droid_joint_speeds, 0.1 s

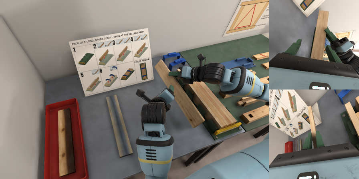R joints 52 16 -56 99 13 -60 -102, 558 16 143, 71 40 -58, 1 -83 -56, 14. L joints 14 11 -10 125 37 -67 37, 455 117 147, 64 -58 -50, -1 -66 75, 84. Torso joints 494. Base. Camera 97 390 699, 60 -22 -77, -33 -94 1

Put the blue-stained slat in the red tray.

[0.14, 0.41, -0.11, 0.34, 0.10, -0.47, -0.27, 1.00, -0.03, 0.42, 0.10, 0.04, 0.01, -0.14, -0.25, 0.23, 0.000, 0.000, 0.000, 0.00]
